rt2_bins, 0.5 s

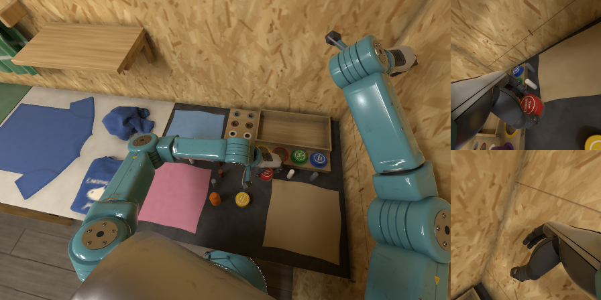R 715 -92 403, 49 -1 -87, 59 -73 34, 58, tips 15 10 124, 21 83 126, 4 83 126. L 484 57 88, 0 0 -100, -72 69 0, 45, tips 15 -16 124, 21 -75 125, 4 -76 125. Base. Camera 189 11 781, 38 28 -88, 50 -86 -6

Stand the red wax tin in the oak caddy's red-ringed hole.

0 128 128 128 128 128 128 101 128 128 128 128 128 128 128 128 128 193 122 132 125 127 120 175 128 128 128 128 128 128 128 128 128 128 128 128
